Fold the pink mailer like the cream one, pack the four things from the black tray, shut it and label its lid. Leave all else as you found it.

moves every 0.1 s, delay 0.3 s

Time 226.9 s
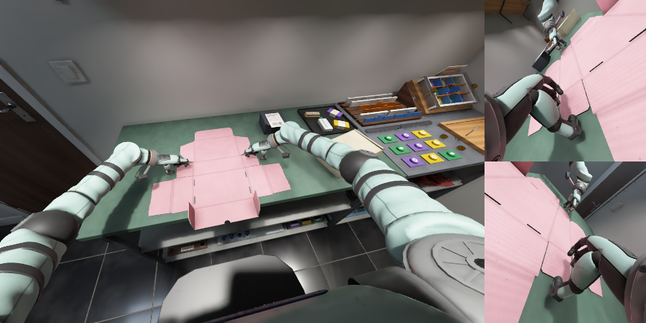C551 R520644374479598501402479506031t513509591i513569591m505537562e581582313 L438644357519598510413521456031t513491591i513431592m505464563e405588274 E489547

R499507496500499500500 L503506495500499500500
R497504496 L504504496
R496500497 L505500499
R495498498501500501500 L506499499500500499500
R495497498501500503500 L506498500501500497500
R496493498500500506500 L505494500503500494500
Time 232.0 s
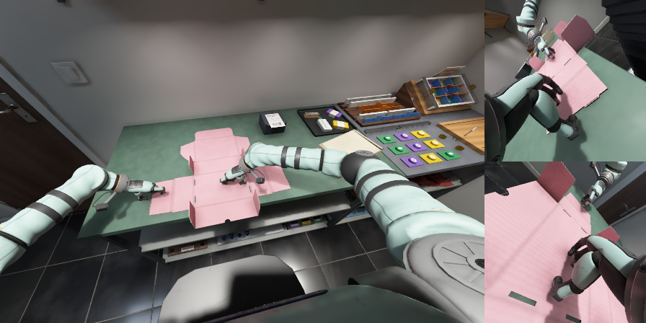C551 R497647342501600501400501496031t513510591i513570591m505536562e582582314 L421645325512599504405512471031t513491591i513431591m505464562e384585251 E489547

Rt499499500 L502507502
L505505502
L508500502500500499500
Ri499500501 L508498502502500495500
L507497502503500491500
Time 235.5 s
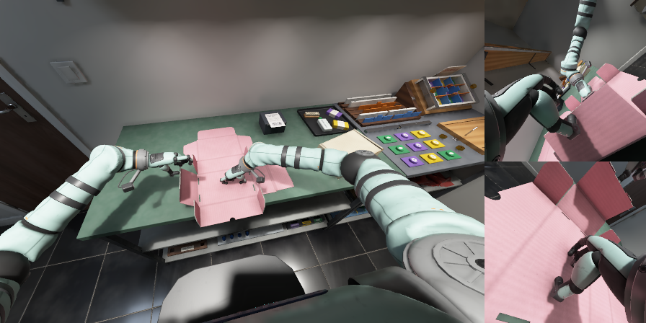C551 R497647342500600500400500496031t511510591i513570591m505536562e582582314 L457611334551585516419553475030t512490591i513431591m505464562e390592256 E489547

Rt504498500 L521489505498500506500
R501507498 L525487506497499508500
Rt505499500 L525486506497499508500
L519485504497500509500t499500500
L513485501497499511500
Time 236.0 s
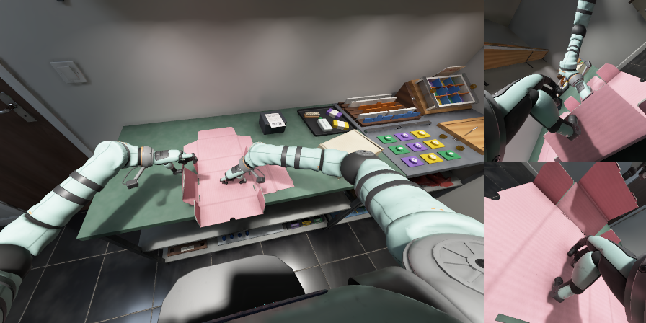C551 R497647342500600500400500496031t511509591i513569591m505536562e582582314 L463608335545588514416547473031t513491591i513431591m505464562e392587262 E489547

L512493494497492510500
Rt505498500 L516502486497486506500
Rt506498500i499504501 L517507483498484504500
L516509482498483503500
L513512482498483502500
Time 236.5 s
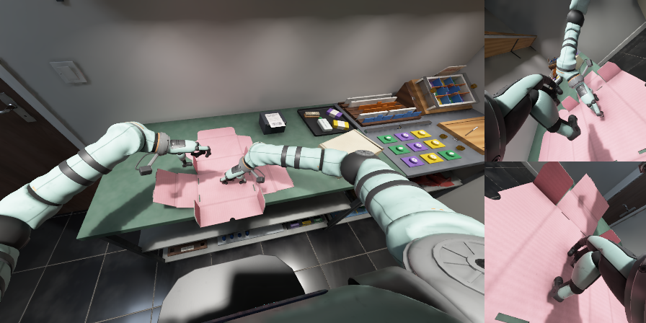C551 R497647341500600500400500496031t512509591i513569591m505536562e582582314 L472604334527596512412530463031t512491591i513431591m505464562e391577269 E489547

L511515482499483502500
Rt506498500 L509518483500482501500
L507520483500482500500
Rt507498500 L506521482500482500500
Ri499504502 L505521482500482500500
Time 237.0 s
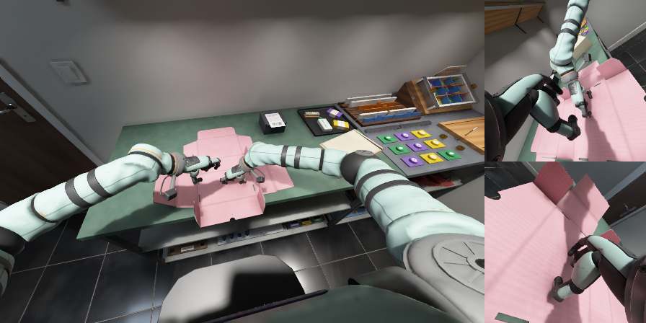C551 R497647342500600500400500496031t512509591i513570591m505536562e582582314 L479610326519597515425524439031t512491591i513431591m505464562e391581267 E489547

L505521483500482500500
L505522483500483500500
L505522482500483500500
L505522482500482501500
L506524482500482501500
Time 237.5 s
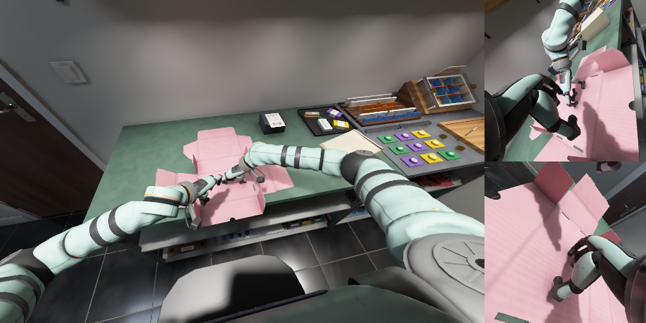C551 R497647342500600500400500496031t513509591i513570591m505536562e582582314 L483623315512597521453524415031t512491591i513431591m505464562e401604255 E489547

L506527483500484500500e524522472
Rt506497499 L504528486500489500500e513512479
L502527491500495501500
L501517495
L500506498500500500500
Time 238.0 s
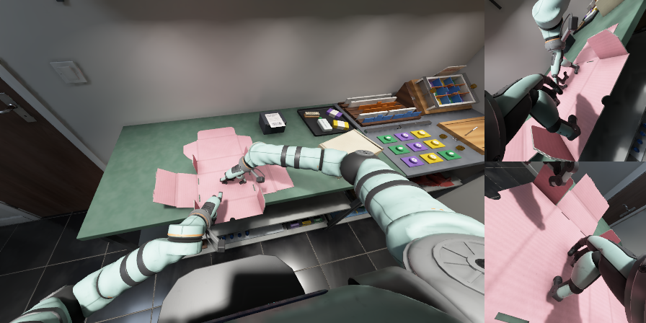C551 R496647342500600500400500496031t513509591i513570591m505536562e581582314 L485638306505597524482524405031t512491591i513431591m505464562e414618240 E489547

Rt504497499 L499500500
hold
hold
Rt503497500
Ri499503501
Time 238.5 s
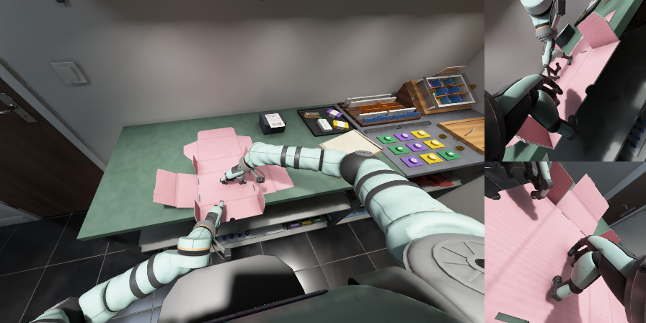C551 R497647342500600500400500496031t514509591i513570591m505536562e581582314 L486644304504597524485524404031t512491591i513431591m505464562e414618238 E489547

L499499501
Rt503497500
R501507498
Rt502497500
hold
L500504500
L499512501
Rt501497500 L498514505
L497509511
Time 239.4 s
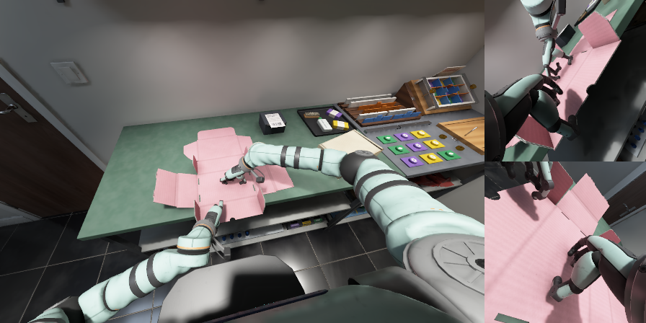C551 R497647342500600500400500496032t513509591i513570591m505536562e581582314 L485644305504597524485524404031t512491591i513431591m505464562e414618239 E489547

L497498512
L498484510e498496511
L498474510e499496513
L497469512t500499500e501497514
L496468518e502495517
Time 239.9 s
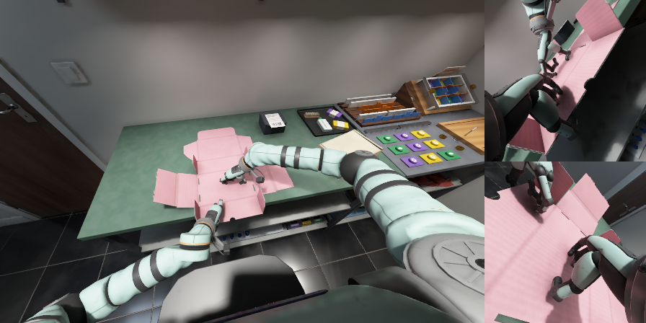C551 R496647342500600500400500496032t513509591i513570591m505536562e581582314 L484649309504597524485524404031t513491591i513431591m505464562e413617240 E489547

Rt501498500 L496472523e502493520
Ri500503501 L495478526t499497499e501491522
L494485527
L496490522t499497498
L498495511
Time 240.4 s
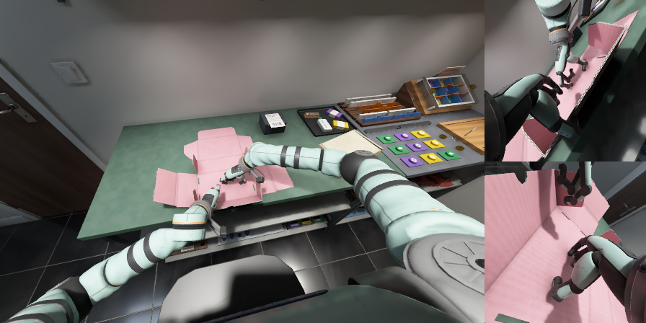C551 R496647342500600500400500496032t513509591i513570591m505536562e582582314 L482633318504597524485524404033t513492592i513431591m505464562e414614251 E489547

Lt498498498
hold
Ri500502501
L500493500
L500483498
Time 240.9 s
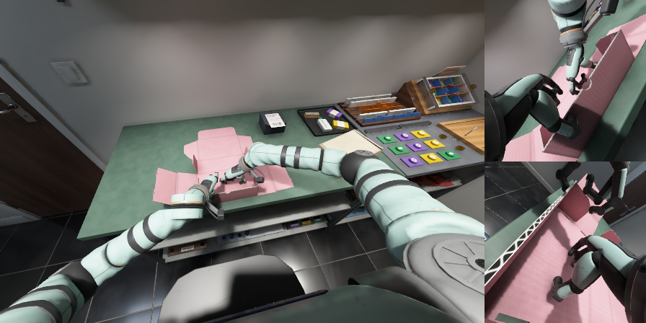C551 R496647342500600500400500496032t513509591i513571591m505536562e582582314 L481630325504597524485524404030t513490591i513431591m505464562e414612255 E489547

Ri500501502 L500477497500501500500t499500499
L500477499
R502504498 L502484505498503501500t501502500e500492514
R502500498i500501501 L505494514494509502500
R507491500i500500501 L507501520492514503500
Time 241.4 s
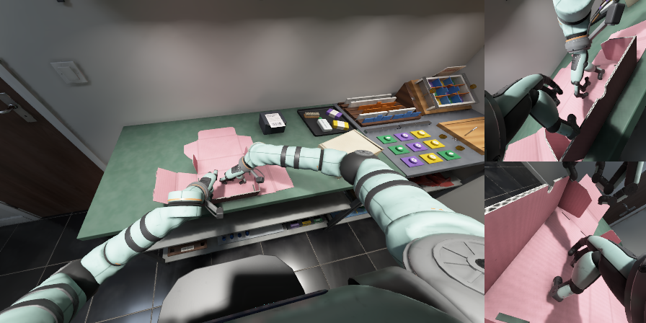C551 R496647342500600500400500496032t513509591i513571591m505536562e581582314 L481624324504597524484524404029t512489590i513431591m505464562e414612256 E489547

R516479502 L507503521492515503500t500501500
R526473504500499501500t499501500i500499500 L507504520492515503500
R536479507500498503500t499502500i500499499 L508507519492515503500
R542488509500498505500i500499499 L507516517493513503500
R545494511499498505500 L505529514495509502500
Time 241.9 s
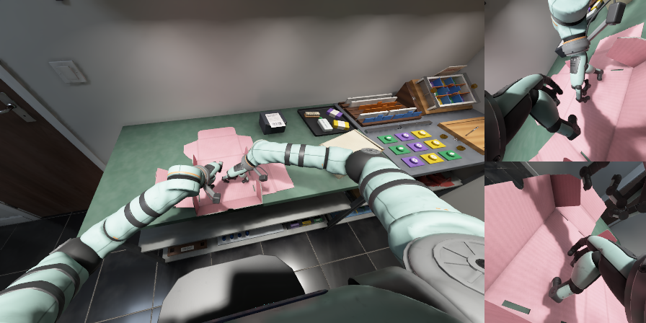C551 R502641342500600500400500496034t514507591i512571592m505536562e589577312 L484622332503599511463511408031t513491591i513431591m505464562e414601269 E489547

R546497512499497505500e524498486 L503538508497506501500
R545497511499497506500 L500542502
R545496511499497506500 L499536499
R545497511500497505500 L499523498
R542501510500498504500 L499514498
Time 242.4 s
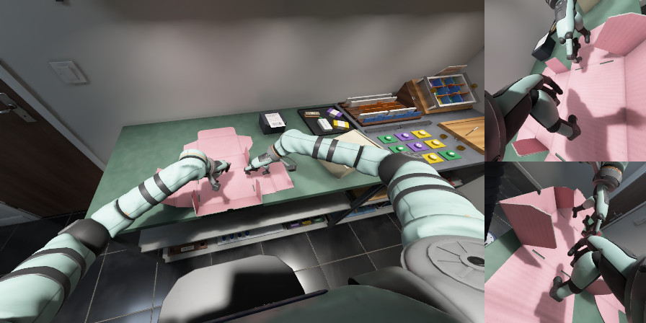C551 R525637348490600499401490492032t513509591i513570592m505536562e604575304 L486638340500600500446500416031t513491591i513431591m505464562e418601272 E489547

R536507508500498501500 L500510499
R528514507500499498500 L499507499
R519520505500500496500 Lt501500500
R511517504501500495500 L499507500
R504508502 Lt502501500
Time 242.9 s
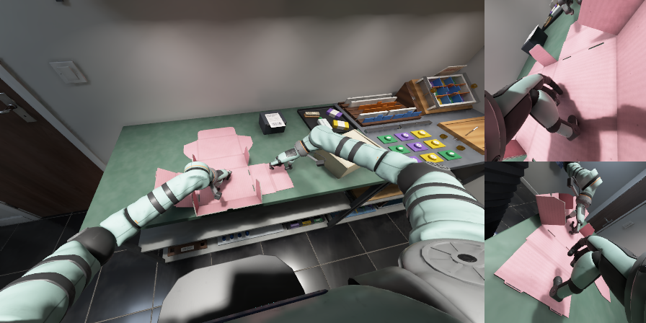C551 R548639355483599498402483487032t513509591i513570592m505536562e609578300 L486647341500600500446500416031t512491591i513431591m505464562e419603271 E489547

R500501500500500499500 L499507500500500499500i500500501
hold
hold
Lt502500501
R499499501 Li499499501
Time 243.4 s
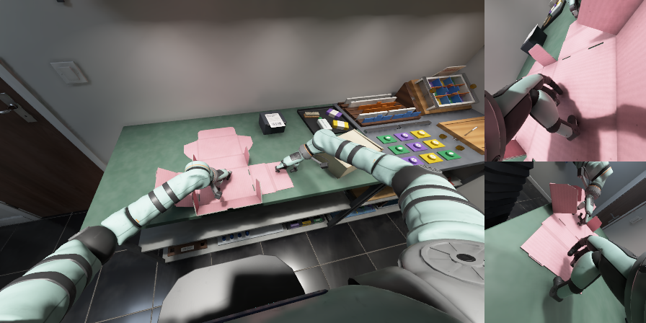C551 R552645356488599498402488487032t513509591i513570592m505536562e608579301 L486647341500600500446499416031t512491591i513431591m505464562e420603272 E489547

R499499502 Lt502500501
hold
Lt502500500
hold
Li499498501
R499500500 Lt503500500
R499504500
R499507499
R496505498 Lt503500500
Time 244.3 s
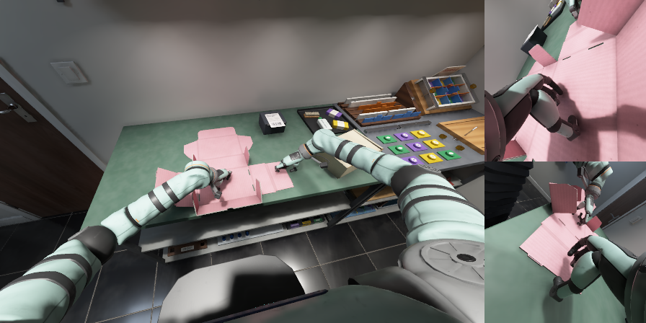C551 R552645356488599498402488487032t513509591i513570592m505536562e607580301 L486647341500600500446500416031t512491591i513431591m505464562e419603272 E489547

R493501498
R492498499499500504500t499500500 Lt503500500
R494496499499500510500t500500499
R497491499499500513500t499500500 Li499498501
R497486500498500515500t500501500
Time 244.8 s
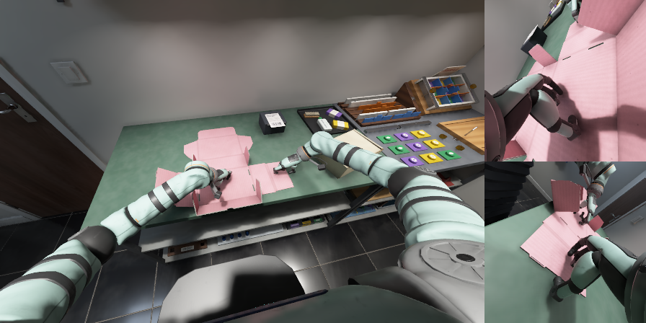C551 R551647356488599498402488487031t513509591i513570592m505536562e606581301 L486647341500600500446500416031t512491591i513431591m505464562e419603272 E489547

R495479499498500514500e499512492 Li499497501
R490474498498500512500t500503499e499514491
R483472496498500510500e499512492 Lt504500500
R481474496499500508500t500505498e498511494
R499488500499500505500e497509496 Lt504499500
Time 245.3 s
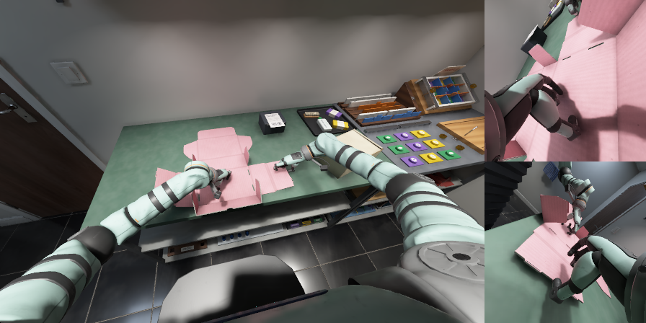C551 R548641355466594496407465488034t512506592i513570592m505536562e606586298 L486647341500600500446500416031t512491591i513431591m505464562e419603272 E489547

R520507505t501504499e494510498
R524525506500500500500t501500500e489511501 Lt504500500
R516537503500500497500t500498500
R502527500
R489510498t500499500
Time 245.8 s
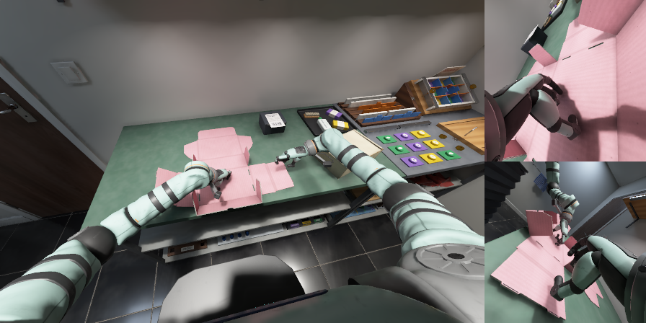C551 R551634356456589494411455489030t512511590i513570592m505536562e604592296 L486647341500600500446500416031t513490591i513430591m505464562e420603272 E489547

R480500496500500503500
R477493495500500507500
R477478495499499511500 Lt503500500
R478463496498499512500e500506494
R475455495498500511500t501504500e502504494
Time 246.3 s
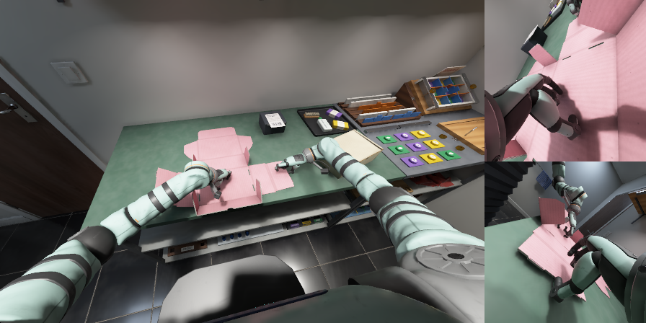C551 R549644355456590494411456489033t512507591i513570592m505536562e600595296 L486647341500600500446500416031t513491591i513430591m505464562e419603272 E489547

R470454493499500509500t500505500 Lt503501500
R464457493t500504499 Li500498501
R459463491500500499500 Li500499501
R454471490500500495500
R455479490501500494500 Lt502502500
